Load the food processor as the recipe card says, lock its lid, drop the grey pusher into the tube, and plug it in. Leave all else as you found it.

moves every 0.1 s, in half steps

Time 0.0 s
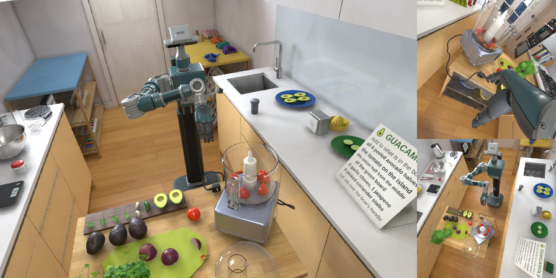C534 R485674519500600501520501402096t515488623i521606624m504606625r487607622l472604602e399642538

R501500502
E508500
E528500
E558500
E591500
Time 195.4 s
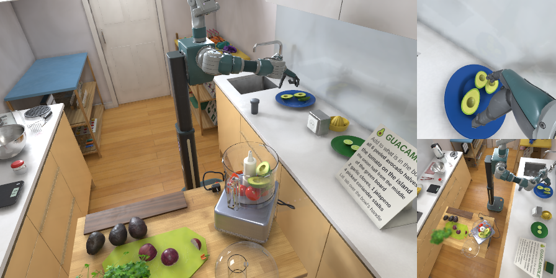C534 R621693681500600500599500513096t515488623i524606624m506606625r490540570l478539562e576629599

hold
Rr500500498
Rr500500499
hold
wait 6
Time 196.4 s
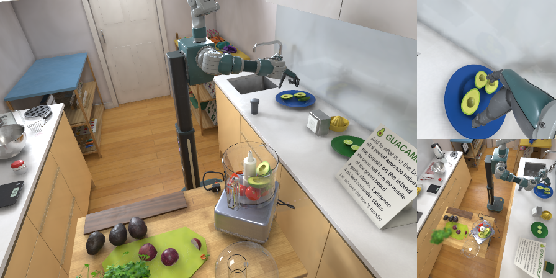C534 R621693681500600500599500513096t515488623i524606624m506606625r490540566l478539559e576629599

R496528501t500501501i500499501m500499500
R497558502
R495572504
R495568504e486532514
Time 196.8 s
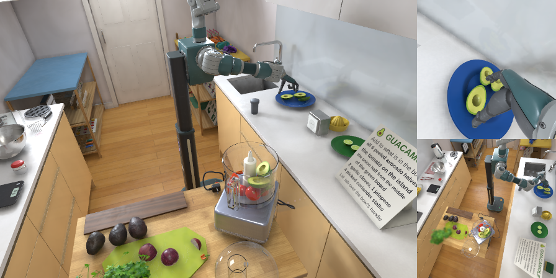C534 R621705682500600500599500513096t515489623i523603625m506605625r490540566l478539559e574635601

R497556502e487524513
R498538501502498499500e492518509
R496522501
R497510500500500500500
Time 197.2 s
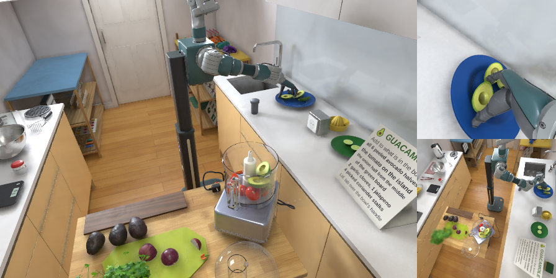C534 R621712682501600500599499514096t515489623i523603625m506604625r490540566l478539559e572639602

Rm500501500
hold
hold
Rt500505501i500499500m500497500
Rt500511501i500493500m500491500
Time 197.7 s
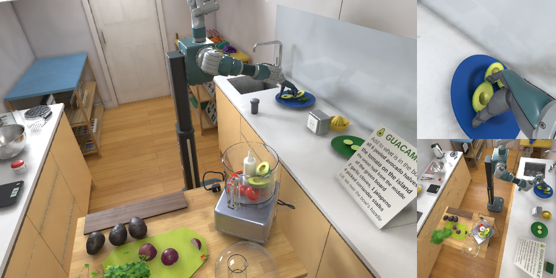C534 R621713682500600500599500514096t515490623i523600626m506602625r490540566l478539559e572639603

Rt500514501i500491500m500488500
Ri500492499m500495500
Rt500496501i500503499
Rt501502501i500500501m500497500r500500499
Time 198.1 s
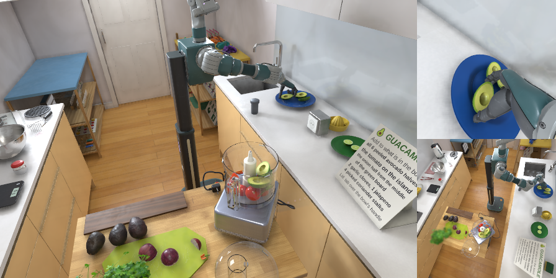C534 R621712682500600500599500514085t515496625i523596625m506595625r490540566l478539559e572639603

Rt501510502i500497501m500494500r500500497l501501498
Rt501518502i500491501m500490500l501501497
R497502500r500500497
Rr500500497l501500498
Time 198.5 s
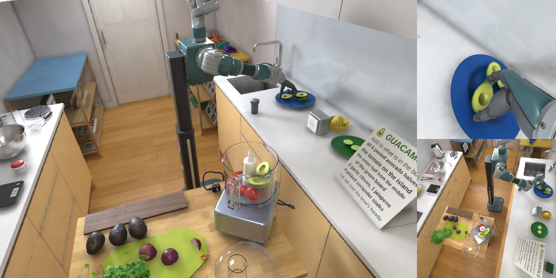C534 R621712682499600500599501514079t515498626i524592626m506591625r490540562l479540556e572639603

Rt500516501i499494500m500492499r500500497l500500498
Rt500516501r500500497l500500498
R497498500t500516501i499495500m500492499r500500497l500500498
R496474495t500517501l500501498
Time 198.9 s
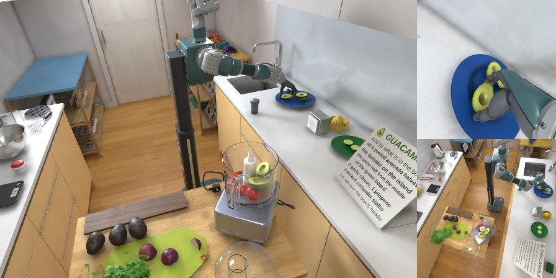C534 R621712682499600500599501514076t515500626i523591626m506590625r490540559l479540554e572639602

R493444485i500494500m500491499r500501498l500501498
R483426452499498498500
R468428418497498500500e523458407
R461440393496496498500t499515500m501489499r500501499l500501499e517458389
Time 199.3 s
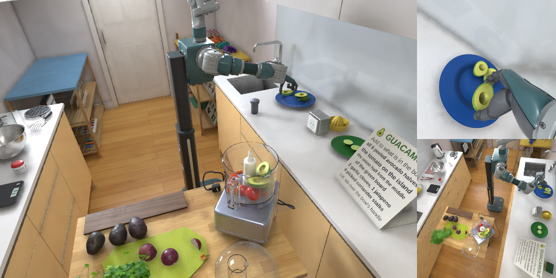C534 R617698669501600499599500515073t515501626i524588626m505591625r490541557l478541552e576632589

R458454383494496499500e504466377
R457460378496496501500e493470375
R455460380496496501500r499501499e482470378
R455460380494496499500e472468379
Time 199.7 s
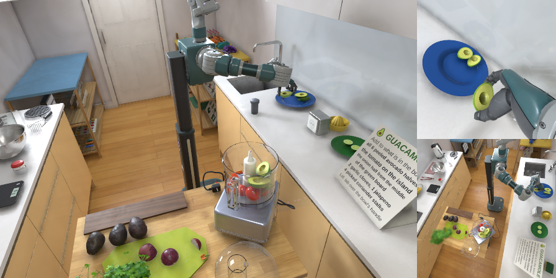C534 R609690646501600497598499517072t515502625i524588626m506591625r490542557l478542551e575625563

R454462378493496501500e462470382
R456462377493496501500e450470379
R457460378496496501500e437468382
R457460378496496501500
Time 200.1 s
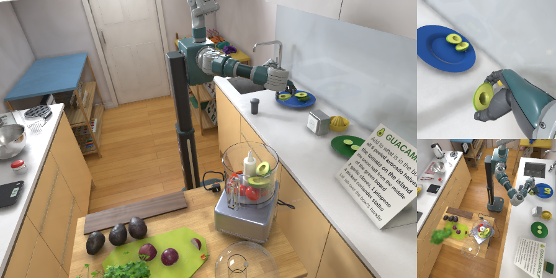C534 R598681617502600494598499521073t515502625i524589626m506590625r490543556l478542551e565618537

R454460378494496499500
R454460378494496499500
R457460378494496499500
R457460378494496499500
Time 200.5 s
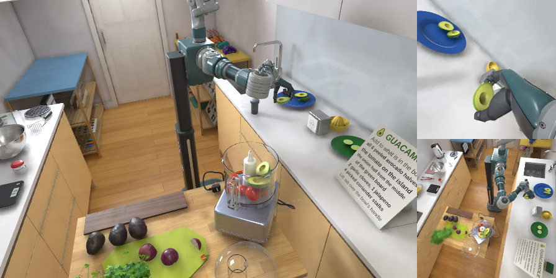C534 R589672590503600491597499524073t515502625i525589626m506590625r490543556l478542551e542613513

R455460380494496499500t500514500i498495500
R455460380494496499500
R457460378493496501500e329496455
R457460378e329500475
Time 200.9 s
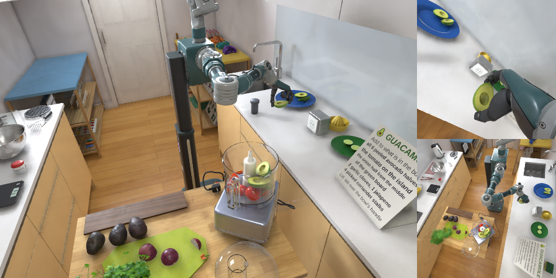C534 R579664564504599487596500527073t515501625i524589626m506590625r490543556l478542551e507611500

R455460380496496501500e333504492
R455460380494496499500e345500508
R457462378494496499500e363502520
R457462378494496499500e384502528
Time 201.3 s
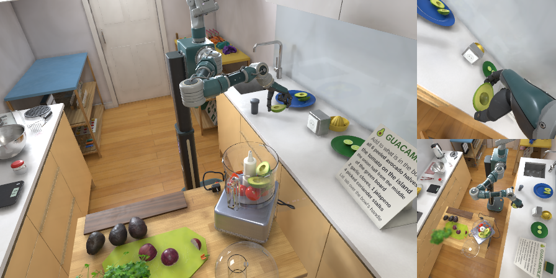C534 R570656538505599485596500530073t515501625i524589626m506590625r490543556l478542551e474612501

R457460378494496499500e404502530
R457460378494496499500e424506530
R458460380496496501500e440512525
R459460382496496501500e461510518
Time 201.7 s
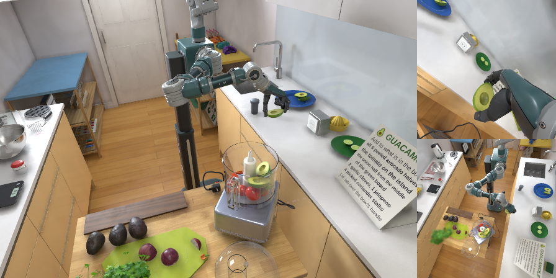C534 R560647512506598483595499532073t515501625i524589626m506590625r490543556l478542551e457613507

R459462382494496499500e473508514
R458462380494496499500e488510507
R457462381496496501500e500506500
R458466383496496501500e511504494
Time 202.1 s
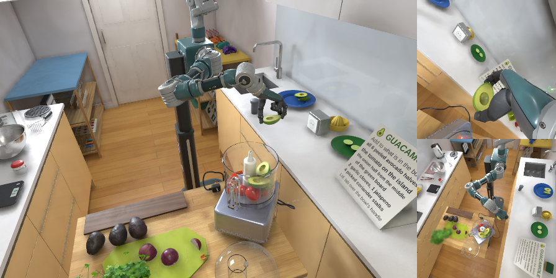C534 R551639485508598481594499535073t515501625i524589626m506590625r490543556l478542551e453615510

R459468382494496499500
R460472379494496499500
R460480379496496501500
R457486378496496501500
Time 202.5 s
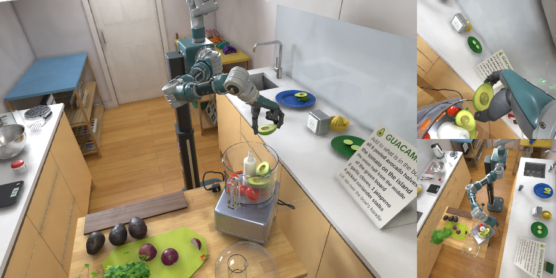C534 R541634458510597479592499538073t515501625i524589626m506590625r490543556l478542551e457614507

R458490380494496499500
R462494387493498501500
R466498399494498502500
R476500425496498501500
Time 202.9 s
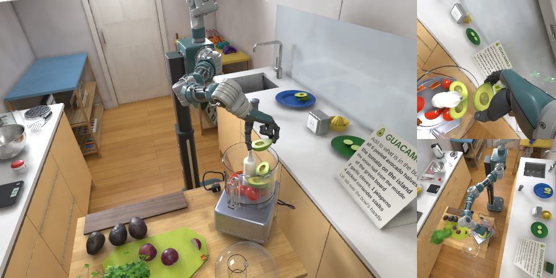C534 R532633434512596476591499541073t515501625i524589626m506590625r490543556l478542551e469610502

R485500453
R493500478497500502500
hold
hold
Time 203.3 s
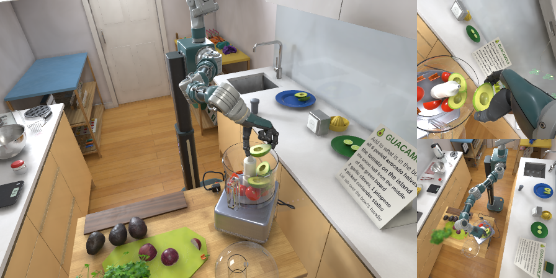C534 R531633429512596475591499541073t515501625i524589626m506590625r490543556l478542551e476607501

hold
hold
hold
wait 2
R505498509
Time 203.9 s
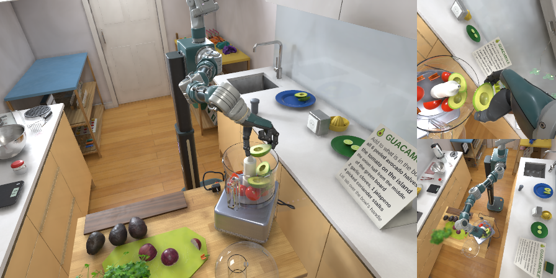C534 R531633429511596475591500541073t515501625i524589626m506590625r490543556l478542551e476607501

hold
R503498508
Rt501515501i497495501m502490500
hold
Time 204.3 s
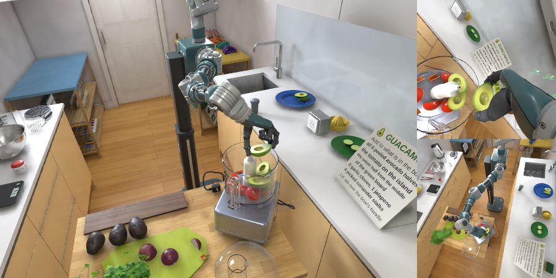C534 R531633429511596475591500541072t515502625i523588626m506590625r490543556l478542551e476607501

R502500506
R499514506t500516500i499493499m501488498
R496534501
R494552499
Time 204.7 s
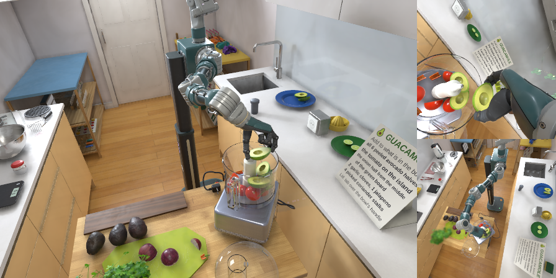C534 R531638429511596475591500541072t516501625i523588625m506589625r490543556l478542551e475609501

R496564501
R498566504t499515500i498495500m501492499
R499564506t499513501i498497501m501493500
R502554506t499511501
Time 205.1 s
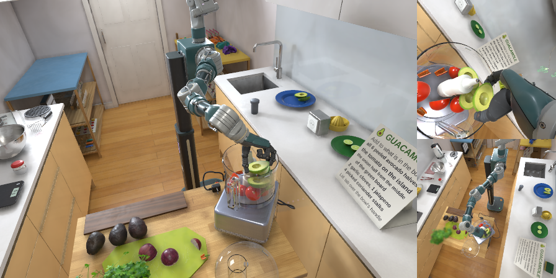C534 R530653429511596475591500541073t515501625i523589626m506589625r490543556l478542551e473617501

R501540504t499510501
R501522504t499514500i499495500m501490499
R499508506t500517500i499494500m501489499
hold
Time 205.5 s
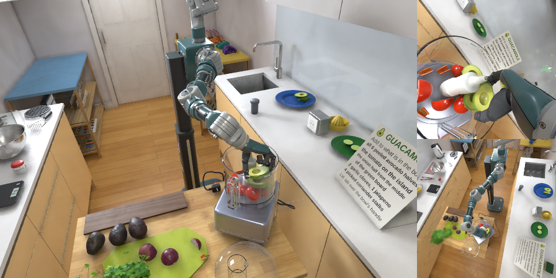C534 R530658429511596475591500541072t515501625i523588626m507590625r490543556l478542551e473621502

Rm501488499
Ri498494500
hold
Rt500515501i498495500m501490499
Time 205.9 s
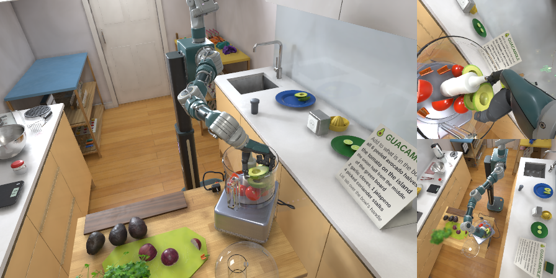C534 R530658429511596475591500541072t515501625i523588626m507589625r490543556l478542551e473621502

Rt500507501i499498500m500496500
Rt500499500i500501500m500501500
hold
Rt500499500i500502500m501502500
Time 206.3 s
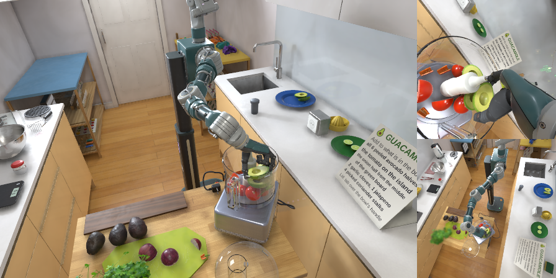C534 R530658429511596475591500541076t515499624i524589626m506591625r490543556l478542551e473621502

Rt500499500i500502500m500502500
Rt500497500i500504500m500503500
Rt500497500i499504500m500503500
Rt500499500m500503500r500500501l500500501
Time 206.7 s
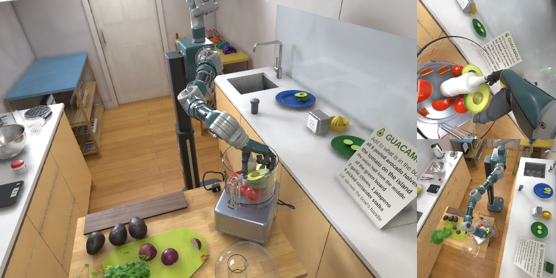C534 R530657429511596475591500541084t515495624i523594626m506595625r490543556l478542551e473621502

Rt500501500i500501500m500503500r500499502
Ri500502500r500499504l500500503
Rl501498505
R501496504l501499503
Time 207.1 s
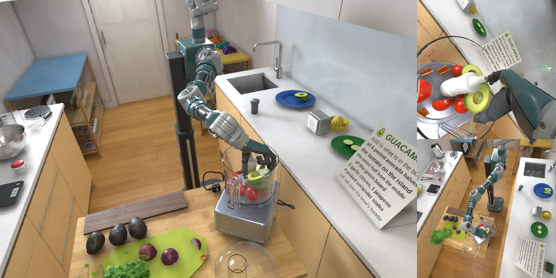C534 R530657429511596475591500541085t515497624i523596626m506597625r490541560l478540555e473621502

R502476506r501498504l501498504
R502448506e512468496
R506418513i500501500r500499503l501499503e509454495
R510396525r500500502e506448495
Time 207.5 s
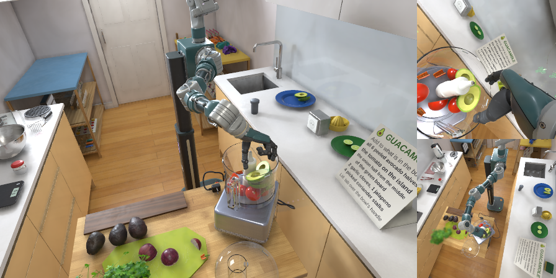C534 R530647429511596475591500541085t515497624i523597626m506597625r490540564l479539559e473615501

R525410557503502500500l500500501e486468501
R541444590507504502500r500501502e465492510
R551482613507504502500
R553508619507506502500
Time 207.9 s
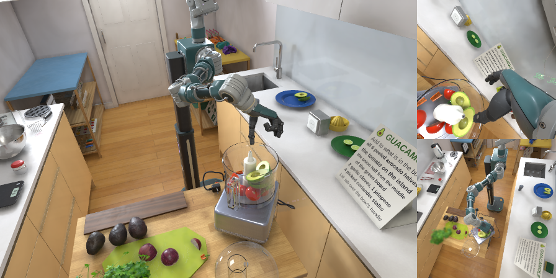C534 R539635449509597478592500539086t515497624i523598626m506597625r490540566l479539560e465612504

R553524621510506503500
R554528623511506501500
R556528622510504500500
R556526622508504501500
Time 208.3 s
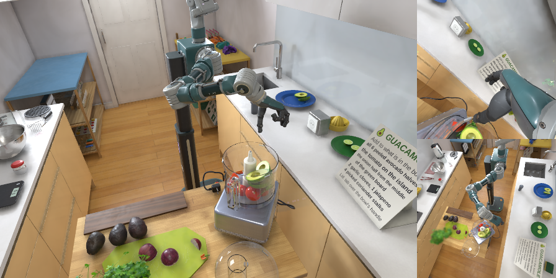C534 R550640474506599484594500535086t515497624i523598626m506597625r490541566l479539560e458616507

R554528623510506503500
R554528623511506501500
R553526621510504500500
R553526621510504500500
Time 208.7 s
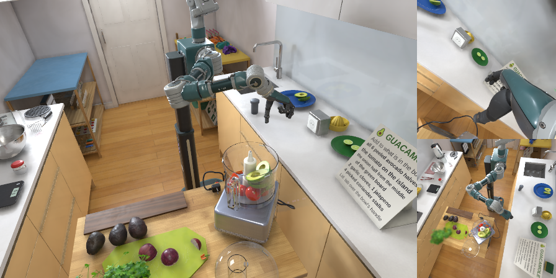C534 R562646500504600491595499531086t515497624i523598626m506597625r490541566l479539560e459615506

R554528623508504501500
R554526623508506501500
R553526621511506501500e559490478
R553526621511504501500e571494477
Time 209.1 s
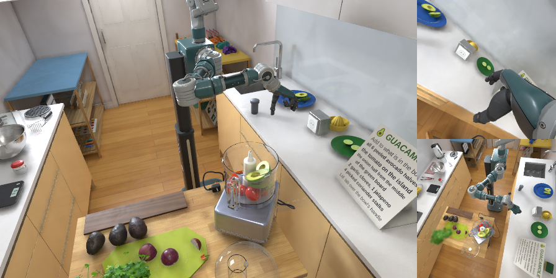C534 R573652526502600497596499527086t515497624i523598626m506597625r490541566l479539560e468611503

R553526621510504500500e583496480
R552526623510506500500e590494482
R550528621508506501500e604500486
R550526621508506501500
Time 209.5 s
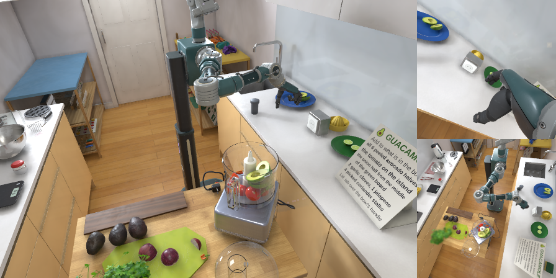C534 R585658551501600503597498523086t515497624i523598626m506597625r490541566l479539560e489610499

R552526623511504501500
R552524623511504501500
R550526621510506500500
R549526619510506500500
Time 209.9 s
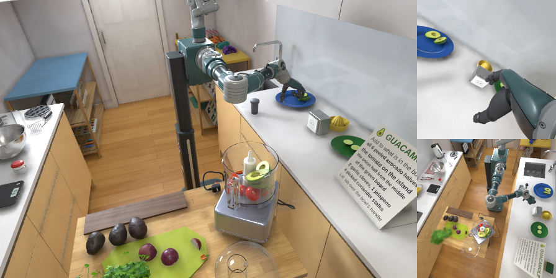C534 R595663573500600509598498520086t515497624i523598626m506597625r490541566l479539560e517611502

R547526621510506500500
R547524621510506500500
R546524622510506500500e613512568
R546524619510506500500e603510574
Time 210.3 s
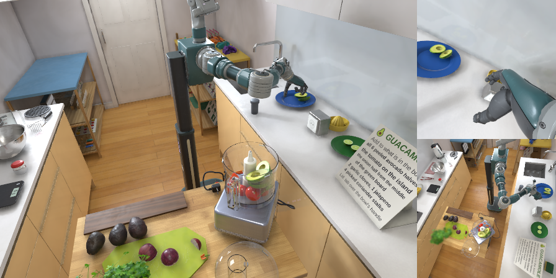C534 R608669603500599517599498515086t515497624i523598626m506597625r490541566l479539560e544614515

R548524618509506498500
R546526619509506498500
R546526619510504500500
R546524619510504500500
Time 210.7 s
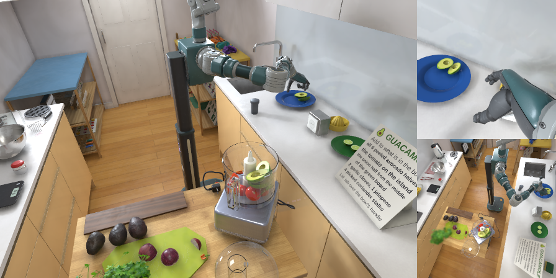C534 R619675628500597523599497511086t515497624i523598626m506597625r490541566l479539560e563618534

R547524616510506500500e557522600
R547524616510506500500
R548526618509506498500
R548526618509506498500
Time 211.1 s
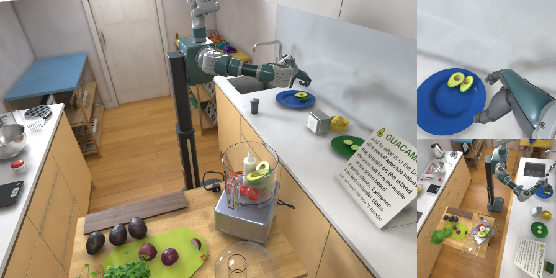C534 R630681654501596530600497507086t515497624i523598626m506597625r490541566l479539560e574623558

R548526618509506498500e522526618
R548526615510506500500e513524622
R545526608509506498500e502524618
R540532596509506498500
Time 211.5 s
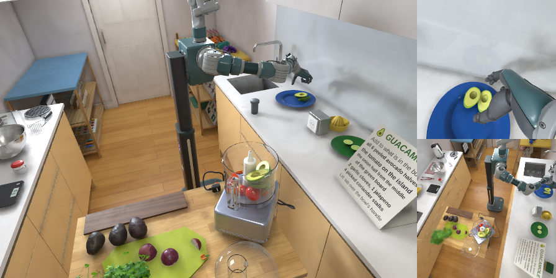C534 R639686675502594535600497503086t515497624i523598626m506597625r490541566l479539560e577628584

R527536566
R514538530
R505528506
R502514499
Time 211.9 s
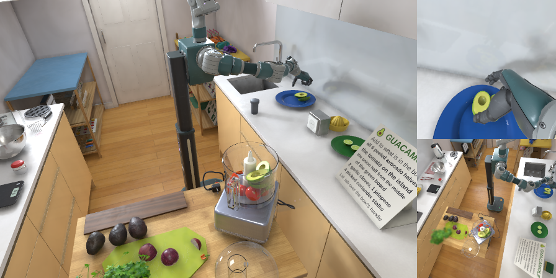C534 R644693685503593537600496501086t515497624i523598626m506597625r490541566l479539560e575633596

R499504498
hold
hold
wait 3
R494498499
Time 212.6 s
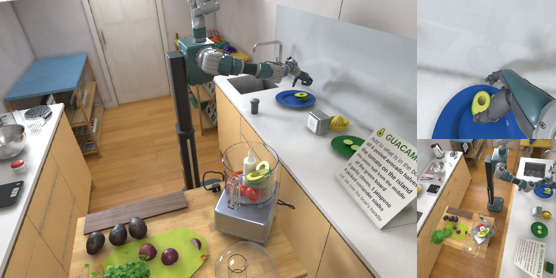C534 R644694685504593537600496501086t515497624i523598626m506597625r490541566l479539560e575634596

R492498496
hold
hold
hold
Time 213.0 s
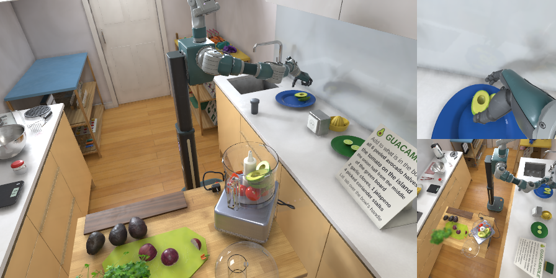C534 R643694684504593537600496501086t515497624i523598626m506597625r490541566l479539560e575634595

R500518503500504500500t500498500i500502500m500502500
R504538502502508499500t500492499i500507499m500508500
R506550501500508500500i500507499m500508500
R506548501500508500500
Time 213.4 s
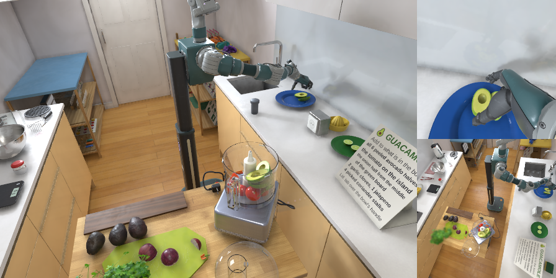C534 R645701684505593537600496497096t515490624i523604625m506604626r490541566l479539560e574638599

R503548500e487520528
R498546501e487518526
R497538500
R494528499
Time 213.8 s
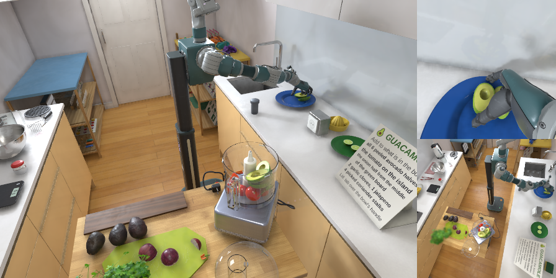C534 R646711684506593537600496495096t515489623i523603625m506605625r490541566l479539560e571642603

R497516500
R496508501
hold
hold
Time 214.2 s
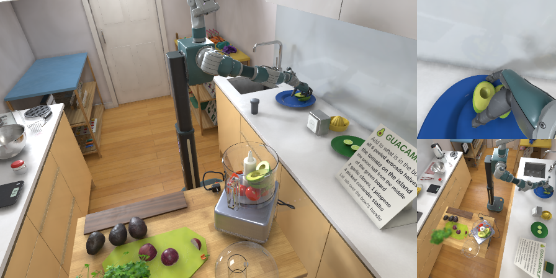C534 R646712684507593537600495495096t515489623i523603625m507605625r490541566l479539560e570643604

R495506504490502503500
R494506505480502503500m499500500
R495506507477500503500
R495506504478500505500m498500501
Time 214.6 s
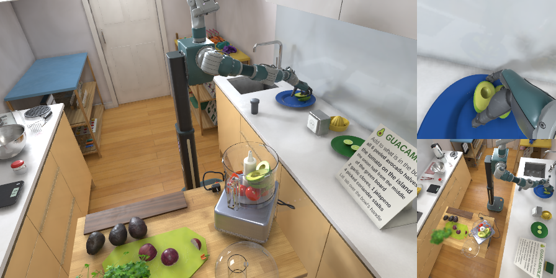C534 R646712684507596527600494494096t515489623i523603625m507606624r490541566l479539560e569642610

R494504502485500504500
hold
R496506498
hold
